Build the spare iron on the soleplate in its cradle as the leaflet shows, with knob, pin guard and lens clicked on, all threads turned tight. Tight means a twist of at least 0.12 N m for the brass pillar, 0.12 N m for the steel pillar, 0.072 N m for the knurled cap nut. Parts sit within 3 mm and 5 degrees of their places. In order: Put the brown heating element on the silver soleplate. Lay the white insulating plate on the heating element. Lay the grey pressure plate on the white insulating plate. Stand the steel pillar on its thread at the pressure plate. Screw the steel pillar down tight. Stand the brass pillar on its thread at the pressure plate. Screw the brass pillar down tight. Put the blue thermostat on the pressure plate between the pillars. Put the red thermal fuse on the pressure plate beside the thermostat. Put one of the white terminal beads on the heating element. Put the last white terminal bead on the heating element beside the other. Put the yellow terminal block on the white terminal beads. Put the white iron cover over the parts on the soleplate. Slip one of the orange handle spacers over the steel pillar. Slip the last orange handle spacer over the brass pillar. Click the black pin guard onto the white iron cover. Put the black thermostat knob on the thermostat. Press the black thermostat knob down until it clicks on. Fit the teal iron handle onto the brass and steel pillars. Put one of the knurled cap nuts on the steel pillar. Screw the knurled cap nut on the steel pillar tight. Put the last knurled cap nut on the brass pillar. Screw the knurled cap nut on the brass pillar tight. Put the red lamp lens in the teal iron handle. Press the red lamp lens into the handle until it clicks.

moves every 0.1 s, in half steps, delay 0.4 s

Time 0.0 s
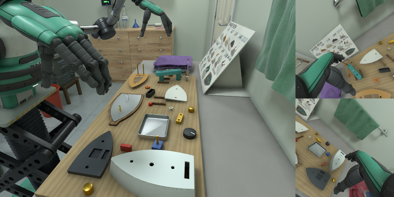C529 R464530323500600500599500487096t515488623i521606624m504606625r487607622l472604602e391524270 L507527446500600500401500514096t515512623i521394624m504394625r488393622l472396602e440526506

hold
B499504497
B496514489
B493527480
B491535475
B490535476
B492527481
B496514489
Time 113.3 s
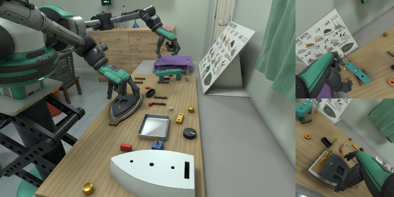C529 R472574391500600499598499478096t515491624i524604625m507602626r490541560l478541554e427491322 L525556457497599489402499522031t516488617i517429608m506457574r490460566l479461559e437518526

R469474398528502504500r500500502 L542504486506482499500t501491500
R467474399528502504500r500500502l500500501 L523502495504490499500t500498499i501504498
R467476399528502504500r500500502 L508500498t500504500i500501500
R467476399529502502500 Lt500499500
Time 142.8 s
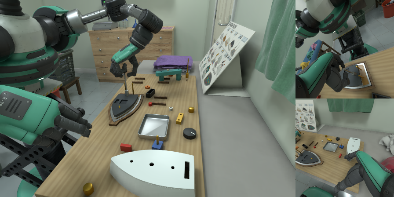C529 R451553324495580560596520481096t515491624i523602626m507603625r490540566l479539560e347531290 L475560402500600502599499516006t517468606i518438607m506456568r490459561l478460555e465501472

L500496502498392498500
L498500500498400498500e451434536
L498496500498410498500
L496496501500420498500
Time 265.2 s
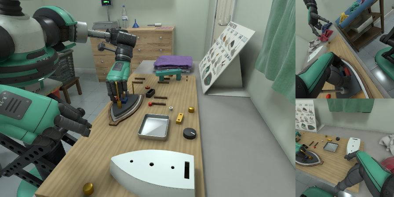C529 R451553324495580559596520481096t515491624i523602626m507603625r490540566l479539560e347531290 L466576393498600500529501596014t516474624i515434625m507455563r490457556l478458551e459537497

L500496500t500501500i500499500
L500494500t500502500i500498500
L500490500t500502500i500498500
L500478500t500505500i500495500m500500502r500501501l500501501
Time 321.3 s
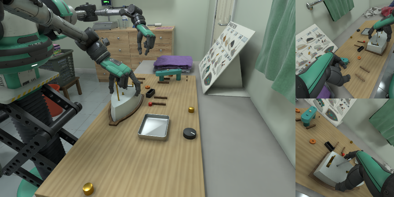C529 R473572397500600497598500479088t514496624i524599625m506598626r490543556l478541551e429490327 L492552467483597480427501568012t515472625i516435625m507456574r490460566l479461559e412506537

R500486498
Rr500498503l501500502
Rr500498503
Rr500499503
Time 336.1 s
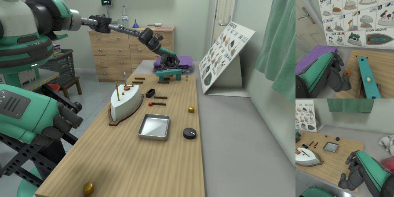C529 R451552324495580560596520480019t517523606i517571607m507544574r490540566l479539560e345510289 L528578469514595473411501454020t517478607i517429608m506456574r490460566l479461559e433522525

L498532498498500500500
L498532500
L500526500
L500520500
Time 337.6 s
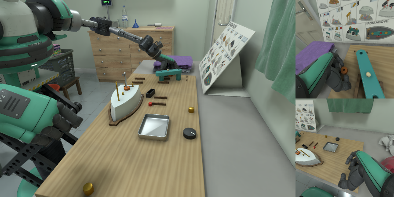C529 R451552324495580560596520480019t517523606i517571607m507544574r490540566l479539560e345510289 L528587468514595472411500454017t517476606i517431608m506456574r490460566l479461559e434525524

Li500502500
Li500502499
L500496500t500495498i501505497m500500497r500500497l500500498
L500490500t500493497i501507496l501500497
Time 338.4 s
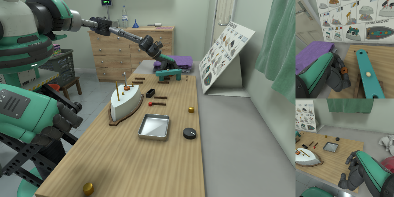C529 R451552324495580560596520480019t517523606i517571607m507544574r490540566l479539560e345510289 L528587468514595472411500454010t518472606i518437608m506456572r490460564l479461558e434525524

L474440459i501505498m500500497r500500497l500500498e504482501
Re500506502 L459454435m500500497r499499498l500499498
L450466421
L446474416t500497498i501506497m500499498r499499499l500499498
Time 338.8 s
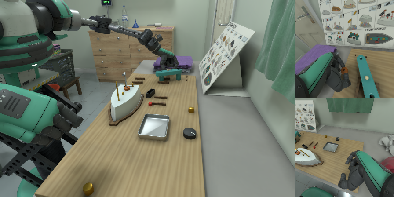C529 R451552324495580560596520480019t517523606i517571607m507544574r490540566l479539560e345510289 L527578467514595472411500454010t518471607i518437608m506456569r491460561l479460555e433523525

L446474416t500496498i501507497m500499498r500499498
L446476416i501508496m500499498l500499498
L444476414t500495497i502509496r500499498e536508461
L444476414i502508496m500500499r500499499e539508454
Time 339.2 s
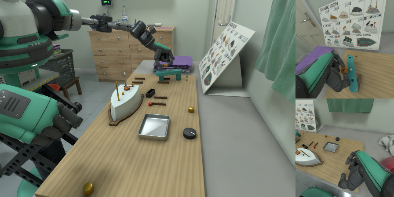C529 R451552324495580560596520480019t517523606i517571607m507544574r490540566l479539560e345511289 L518568453515595472411500454010t518471607i518436608m506456565r490459559l478459553e435521524

L446476416t499498499i501506498e542510448
L446478416i500505498e544512439
L446478416m500500501r500500501l501500501e542512431
L446476414e540510423
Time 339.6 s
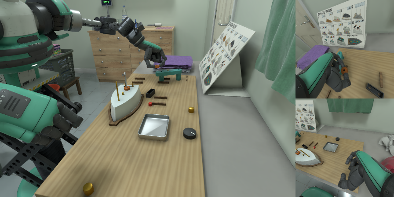C529 R451552324495580560596520480019t517523606i517571607m507544574r490540566l479539560e345511289 L506563435515595472411500454010t518471607i518437608m506455563r490458557l478458551e442523517

L444476414m500500502e539506418
L444476416e536504412
L444476416i501506497e533490411
L446474416t499497498i501507497m500500499e533460411
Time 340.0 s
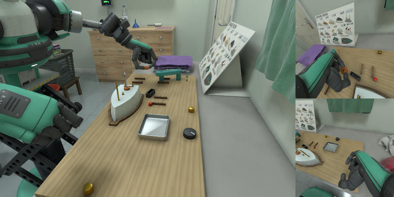C529 R451552324495580560596520480019t517523606i517571607m507544574r490540566l479539560e345511289 L496559419515595472411500454010t518471607i518436609m506455563r490458556l478458551e451526504

L447476418i501506497r500499499e527438412
L450480423t500497498i502507497l500500499e520432416
L457488434t500496498i502508496m500500499e511438428
L466504448t500495498e504450444
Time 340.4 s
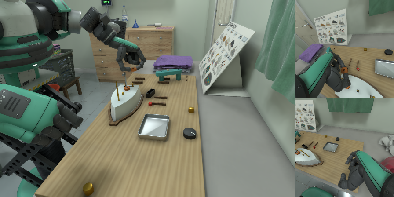C529 R451552324495580560596520480019t517523606i517571607m507544574r490540566l479539560e345511289 L482553398515595472411500454010t518471607i518437608m506455565r490458557l479458552e459526486

L481516469t500494497i501509495e501462467
L492524490t500495498i501508496m500500499e499476488
L498516500t500496498r499500499e500488500
L500504502t500498499i501505498
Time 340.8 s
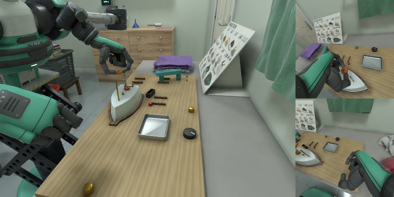C529 R451552324495580560596520480019t517523606i517571607m507544574r490540566l479539560e345511289 L472550383515595473411501454010t518471607i518437608m506455564r490457557l478458551e463513468

L500502502m500500501r499500500l500500501
Lm500500502r500500501
hold
L498498502502500500500
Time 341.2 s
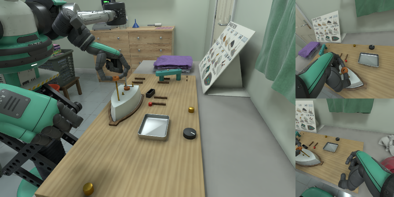C529 R451552324495580560596520480019t517523606i517571607m507544574r490540566l479539560e345510289 L471554380515595473411500454010t518471607i518437608m507455563r490457556l478458551e463507464

L498498502504500501500e499484496
L498500500e499476496
L500502500e500480498
L500504500
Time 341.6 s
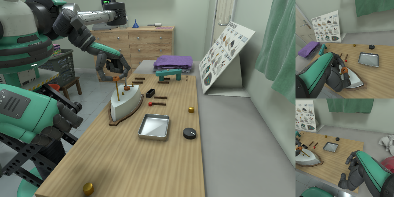C529 R451552324495580560596520480019t517523606i517571607m507544574r490540566l479539560e345511289 L471554380514595473411500454010t518471607i518437608m506455564r490457557l478458552e463507464

L500504502
L500506502
L500506500
L500506500
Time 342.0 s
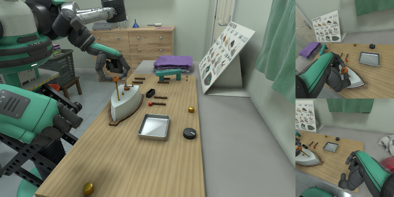C529 R451552324495580560596520480019t517523606i517571607m507544574r490540566l479539560e345511289 L471554381514596474411501454010t518471607i518437608m506455564r490457557l478458552e463503463

L500506500
hold
hold
hold
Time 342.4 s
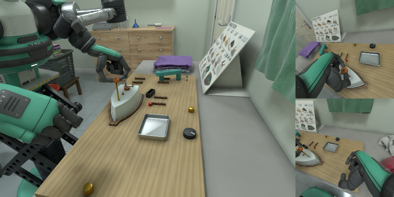C529 R451552324495580560596520480019t517523606i517571607m507544574r490540566l479539560e345511289 L471556381514596474411501454010t518471607i518437608m506455564r490457557l478458552e463504463

L500514500
L500528500
L498542500
L498548500
L500548500e499516494
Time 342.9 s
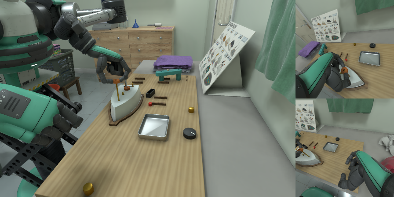C529 R451552324495580560596520480019t517523606i517571607m507544574r490540566l479539560e345511289 L471556381514596474411501454010t518471607i518437608m506455564r490457557l478458552e463504463

L500544500
L498534500
L498526500
L500514502
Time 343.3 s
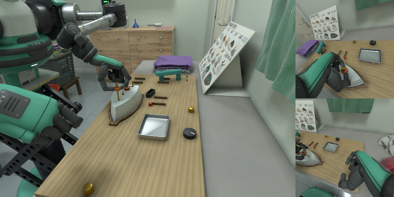C529 R451552324495580560596520480019t517523606i517571607m507544574r490540566l479539560e345511289 L471564381514596474411501454010t518471607i518437608m506455564r490457557l478458552e463508463

hold
hold
hold
L500496500t500499500i500503499
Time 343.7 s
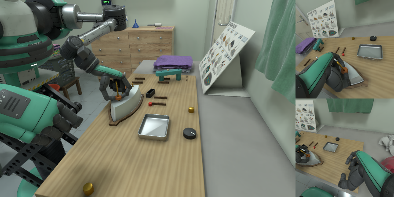C529 R451552324495580560596520480019t517523606i517571607m507544574r490540566l479539560e345511289 L470572381514596474411501454010t518471607i518437608m506455564r490457557l478458552e463511462

Lt499500500i500501500
L500496500t500501500i500499500
L500496500t500502500i500498500
L500494500t500503500i500497500
L500492500t500503500i500497499
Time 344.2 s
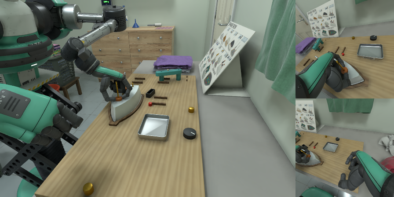C529 R451552324495580560596520480019t517523606i517571607m507544574r490540566l479539560e345511289 L471573381514596474411501454010t518471607i518437609m506455564r490457557l478458552e463512462

L500482500t499505499i499494499m500501504r500500502l500501501
L500468500t499503499i499496499m500500506r500503504l501503503
L498454500m500500506r500503504l500501503
L498444500m500500505r500501502l501502504e500470502
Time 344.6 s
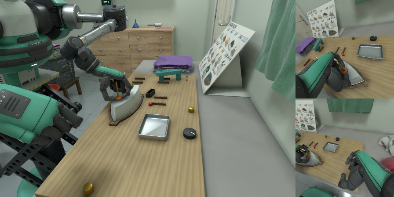C529 R451552324495580560596520480019t517523606i517571607m507544574r490540566l479539560e345511289 L471572381514596474411501454013t518473607i518434609m506455564r490457557l478458552e463511462

L500440500m500501504r500500502e500466502
L500440500r500500502l501501503e500470502
L500446500e498474502
L500458500m500500501r500500502e498472500
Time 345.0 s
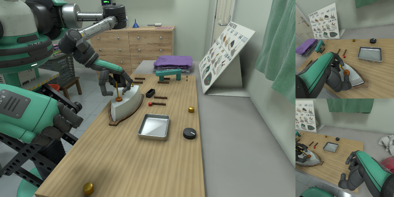C529 R451552324495580560596520480019t517523606i517571607m507544574r490540566l479539560e345511289 L471566381514596474411501454020t517477606i517429608m506456570r490460561l478460554e463509463

L500476500r500500502l500500502e498476500
Lr500500502
Lr500500502
L500500500
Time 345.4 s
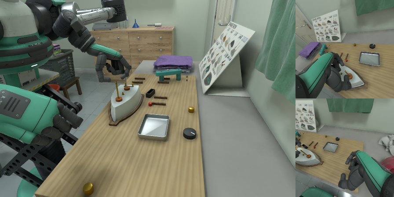C529 R451552324495580560596520480019t517523606i517571607m507544574r490540566l479539560e345511289 L471555381514596474411501454019t517477606i517429608m506457574r490460563l479461557e463502463

hold
Lt500501504i499497506
Lt501510514i498486515
Lt500523517i498473516
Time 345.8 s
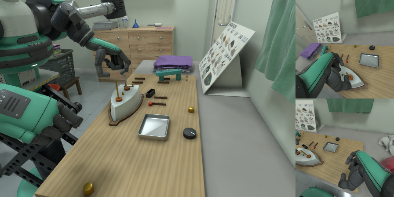C529 R451552324495580560596520480019t517523606i517571607m507544574r490540566l479539560e345511289 L471550381514596474411501454019t517477606i517429608m506456574r490460566l478461560e463499463

Lt499531513i499470509
Lt500524505
Lt498513500i501492499
Lt498505499
Lt498502499
L500498502t499497501i500503501
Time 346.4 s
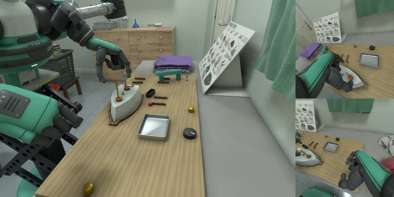C529 R451552324495580560596520480019t517523606i517571607m507544574r490540566l479539560e345511289 L471550381514596474411501454045t518492622i514408624m506456574r490460566l478461560e463499463

L511496514502496500500t500491501i500508501
L522494526502492502500t500486501i500511501e498480519
L533490538505488503500t500487500i500512500e495466526
L540488549507484505500t500490500i500511500e494468530
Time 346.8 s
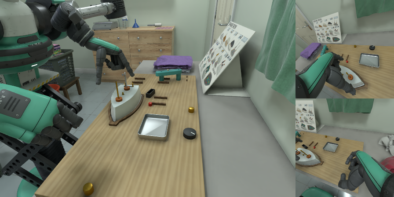C529 R451552324495580560596520480019t517523606i517571607m507544574r490540566l479539560e345511289 L471550381514596474411501454071t515511623i515395624m506456574r490460566l478461560e463499463

L548490561510478506500i500509501e492466530
L556492567512474506500t501477499i501525499m500500497r500500498l501499498e493472534
L561502570512472508500t500495500i500504500m499500500r501500500l501500500e492474528
Re500504500 L560516568512470510500t501484498i501513498m500500498r500500498l501499498e492480520
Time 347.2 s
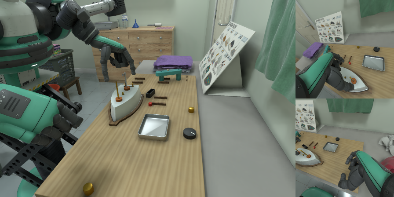C529 R451552324495580560596520480019t517523606i517571607m507544574r490540566l479539560e345511289 L475549386514596477414501450052t515498625i515406625m506456574r490460566l478461560e463496467

L555536563510468510500t499510500i499488500m500500502r500500501l500500501e500502508
L547558555510468510500
L538570541510472510500
L527576529508476510500
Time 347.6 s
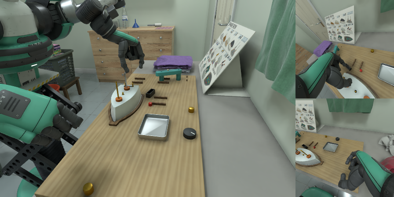C529 R451552324495580560596520480019t517523606i517571607m507544574r490540566l479539560e345511289 L487548400513598487424501435026t516482624i516426625m506456573r490460565l479461559e461490474

L514572515506480507500
L506562509505482505500e505530474
L503546503505488503500
L500532500502492502500
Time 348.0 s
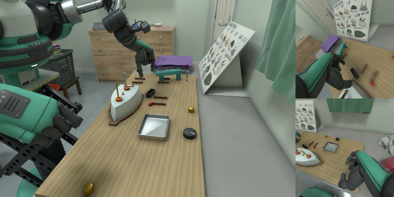C529 R451552324495580559596520480019t517523606i517571607m507544574r490540566l479539560e345512289 L497560412507600497441501419039t515490625i515415625m506456574r490460566l479461560e462494474

L498520500500496502500
hold
hold
L500498500
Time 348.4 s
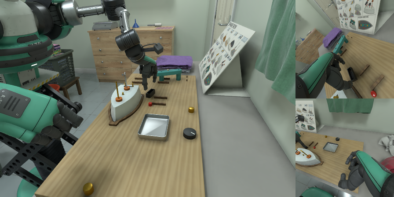C529 R451552324496580559596520480019t517523606i517571607m507544574r490540566l479539560e345511289 L499573415502600502452502412041t515492624i515415625m506456575r490460566l479461560e463500470

L500500500
L500512500
L500524498
L500526498
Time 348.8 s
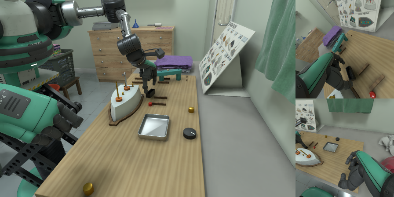C529 R451552324495580560596520480019t517523606i517571607m507544574r490540566l479539560e345511289 L499576415501600502454502411041t515492624i515415625m506456575r490460566l479461560e463502469

L500520500
L500512500
hold
hold
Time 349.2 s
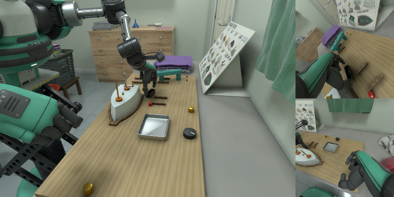C529 R451552324495580560596520480019t517523606i517571607m507544574r490540566l479539560e345511289 L499579415501600502453502412041t515492624i515415625m506456575r490460566l479461560e463504468

hold
Lt500495500i500505500
hold
Lt500495500i500505500
Lt500496500i500505500
Li500505500
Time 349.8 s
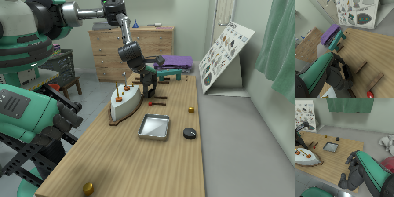C529 R451552324495580560596520480019t517523606i517571607m507544574r490540566l479539560e345511289 L499581415501600502453502412041t515492624i515415625m506456575r490460566l479461560e463505468

Lt500497500i500505500
Lt501495499i501506499m500500499
Lt502483497i502517497m500500497r500500498l500500498
Lt502471494i503527493r500500497l501500497
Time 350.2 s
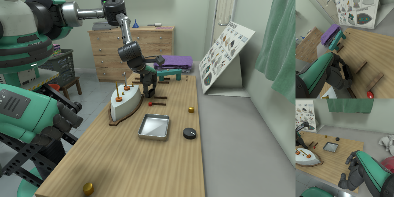C529 R451552324495580560596520480019t517523606i517571607m507544574r490540566l479539560e345511289 L499581415501600502453502412033t515487624i515420625m506456575r490460566l479461560e463505468

Lt502469493i503529492m500500497
L500498500t502467492i504532491m500500497r500500497l501499497
L500492500m500500497r500500497
L498482500500502500500m500500497l500500498
